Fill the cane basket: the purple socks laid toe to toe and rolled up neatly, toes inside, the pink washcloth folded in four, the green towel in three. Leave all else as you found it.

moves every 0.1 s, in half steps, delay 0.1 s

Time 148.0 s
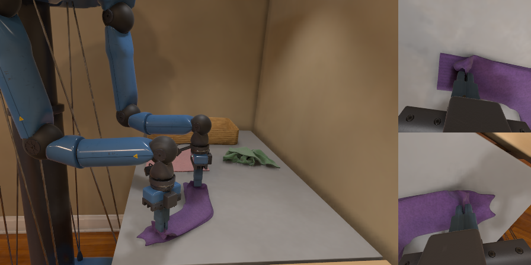C517 R480626417501600500428500431005e402568424 L505626485501600500517500401003e434570520

R496518495 L500518509500500500540
R491504491 L498506514500500500539
R487498491 L497498517
R487496491 L497494517
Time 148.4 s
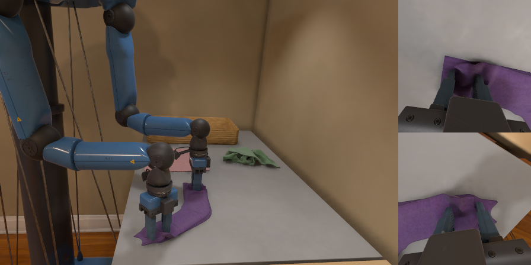C517 R479629415500600500428500431040e399568424 L505629487500600500516500401041e432570521

R491484491 L497482512
R496470495 L499466507
R499446498 L501444502
R499428498501496502500 L500432500500502500500
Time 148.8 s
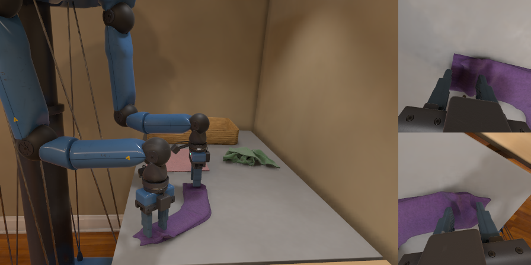C517 R477624414500600500428500431040e398569424 L504624490500600500516500401044e431570521

R489424485501476502500 L497444495500510500500
R476430467500456500500 L495466489500516500500
R462440447498450496500 L493480479500520500500
R451448432497452493500 L489484472502520499500
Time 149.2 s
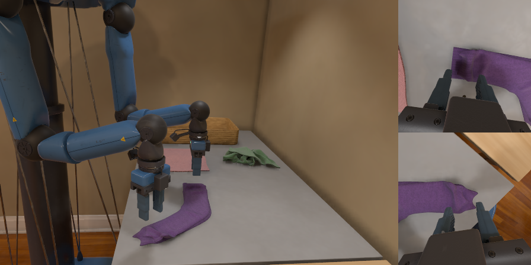C517 R474608409501600500445501417040e397569423 L504613488500600500508500400044e432570521

R445456424495456494500 L489486466502516499500
R444460420493460494500 L488490464500514500500
R443464418490462492500 L488492464501516502500
R443468418486462489500 L485494463501516502500
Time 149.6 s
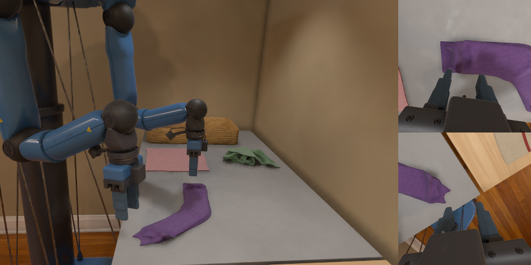C517 R462598392507600498474500403040e390570422 L501611480501600501495501400044e433570519

R442470417483462492500 L484494457500514500500
R442470417483462497500 L483492453500514500500
R441472415483458501500 L480494447500516500500
R442476417482454504500 L479496439500518500500
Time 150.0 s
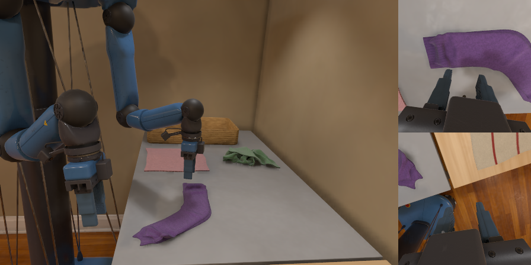C517 R449592375515598490503489401040e384570423 L498609471501600501484501401044e435570517

R452480430480448505500 L476496429500522500500
R465486448481448507500 L473498422498524501512
R480494472486468504500 L468504416500530500500
R493498490495488503500 L467508409500536500500
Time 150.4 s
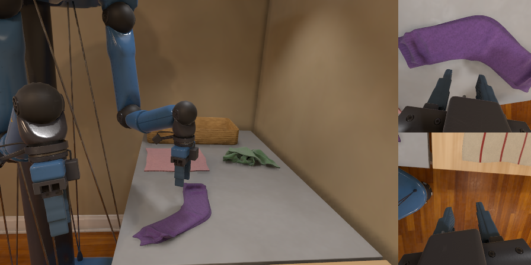C517 R440588361516597483539478410040e383570422 L492609455501600501467502406044e438569511

L467516405500536500500
L465522406500534500500
L465526406500532500500
L465528406500528500500
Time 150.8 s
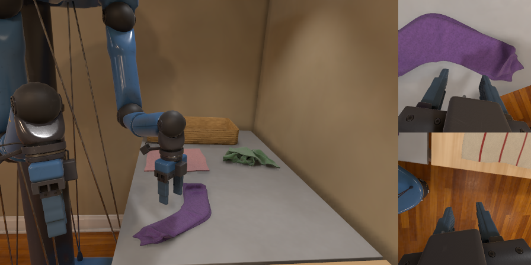C517 R440588361516597482541477412040e383570422 L484613434502600502443503418056e441566501

L466530408498528501500
L469528413498526501500
L482516447498516501500
L494504483
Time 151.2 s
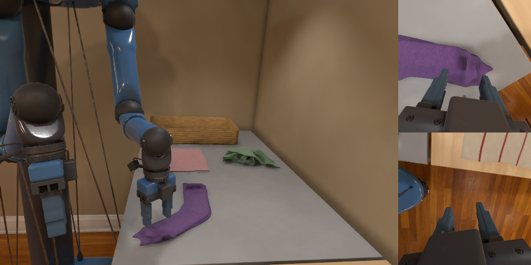C517 R440588361516597482541477412040e383570422 L477619415502600503428503431056e443561487

hold
hold
hold
hold
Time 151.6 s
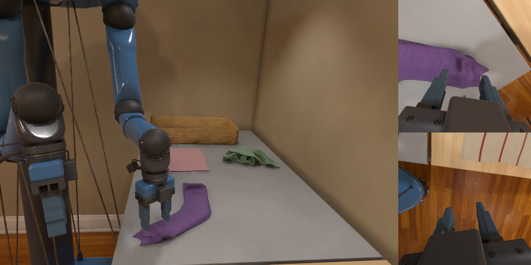C517 R440588361516597482541477412040e383570422 L477619414502600502427503432056e443560486

L501500497
hold
R498498501
hold
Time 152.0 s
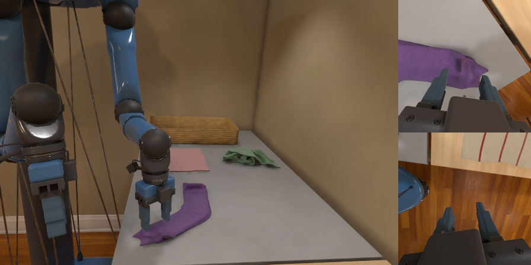C517 R440588361516597482541477412040e383570422 L477620414502600502427503431056e443560485

hold
R500500500 L477532493501500497508
L457562489503500497500
L466556494
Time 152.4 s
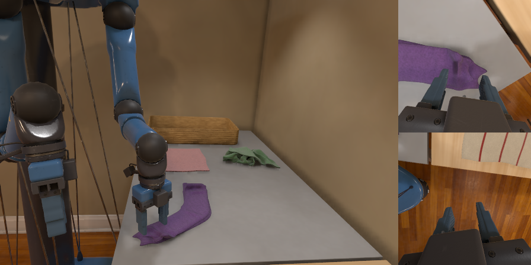C517 R440588361516597482541477412040e383570422 L476622413503600502427503431056e442560485

L490532498500500500494
L504514505500500500500
L511504510501500497472
L513504514
